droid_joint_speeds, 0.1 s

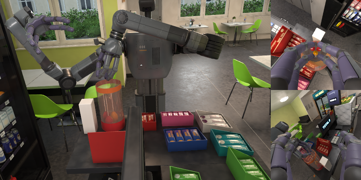R joints 22 55 43 101 -71 97 -94, 482 -426 484, 66 70 -28, 59 -71 -39, 151, tips 22 -87 176, 22 87 176, -22 87 176, -22 -87 176. L joints 98 10 -70 94 -91 86 -67, 460 -237 288, 20 -39 -90, -88 -47 0, 7, tips 22 13 176, 22 -12 175, -22 -13 176, -22 14 176. Torso joints 819. Camera 1368 -52 606, -91 -4 -41, -2 100 -6

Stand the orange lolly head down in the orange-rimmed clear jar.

[0.00, 0.00, 0.00, 0.02, 0.00, 0.00, 0.02, 0.00, 0.000, 0.000, 0.000, 0.000, 0.000, 0.000, 0.000, 0.000, 0.000, 0.000, 0.000, 0.000, 0.04, 0.18, 0.10, 0.25, -0.02, -0.02, 0.07, 0.91, 0.000, 0.063, 0.002, 0.000, -0.059, 0.000, 0.000, -0.066, 0.001, 0.000, 0.054, 0.001, 0.000]
